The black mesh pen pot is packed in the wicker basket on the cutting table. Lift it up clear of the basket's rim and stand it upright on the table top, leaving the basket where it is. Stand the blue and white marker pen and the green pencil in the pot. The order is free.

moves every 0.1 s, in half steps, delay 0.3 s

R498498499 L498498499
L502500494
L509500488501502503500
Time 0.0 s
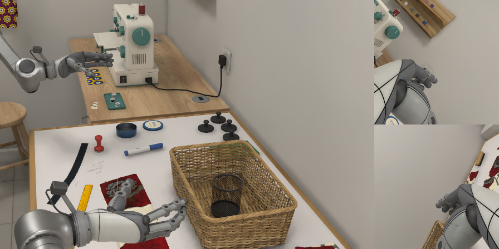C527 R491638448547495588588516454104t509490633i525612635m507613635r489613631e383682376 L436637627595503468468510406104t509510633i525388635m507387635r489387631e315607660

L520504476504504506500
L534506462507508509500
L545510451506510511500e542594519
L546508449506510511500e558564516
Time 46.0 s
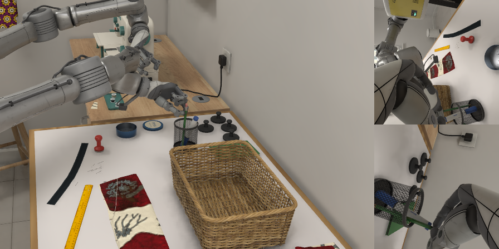C527 R506667605577547457549500587000t518542622i519559624m507549569r489546562e444610524 L476649648563569463550500586027t515479622i516419623m507453580r489457571e380613657

Rt499494500i499507500m500501503r500498505
Rt499491500i499509500m500499507r500499506
Rt499494500i499507500m500498508r500499506
Rm500498506r500499505
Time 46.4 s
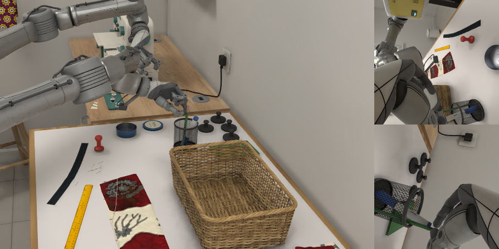C527 R507667605577547457549500587000t518540622i519560624m507549570r489547561e444610524 L476649648563569463550500586027t515479622i516419623m507453580r489457571e380613657

Rt500499500m499499503r500498504
Rm499500502
hold
hold
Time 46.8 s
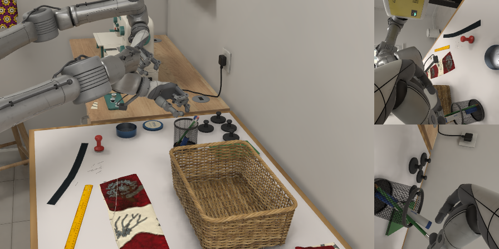C527 R507667605577547457549500587010t517533622i518569624m507547578r489544569e444610524 L476649648563569463550500586027t515479622i516419623m507453580r489457571e380613657

R494492500t499497500i499503500
R490484503t499493500i499506500e499510504
R483472506t499491500i499509500
R476462506t499491500i499508500
R465450506
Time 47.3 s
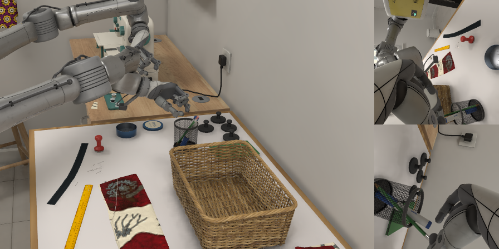C527 R506667605577547457549500587011t517531622i518571624m506547580r489543571e444609524 L476649648563569463550500586027t515479622i516419623m507453580r489457571e380613657

R454442501
R449436488
R443438475
R446446468
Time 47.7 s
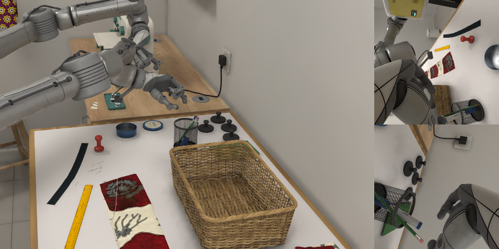C527 R502660607577547457548500588026t515521622i517580624m506547580r489543571e443606524 L476649648563569463551500586027t515479622i516419623m507453580r489457571e380613657

R450454468
R463466473
R477480482
R489490489
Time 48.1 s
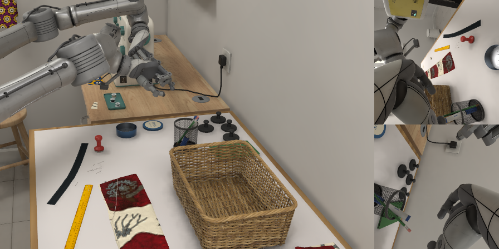C527 R491648604577547458548500588028t515520622i517581624m506547580r489543571e443595520 L476649648563569463551500586027t515479622i516419623m507453580r489457571e380613657

hold
hold
hold
hold
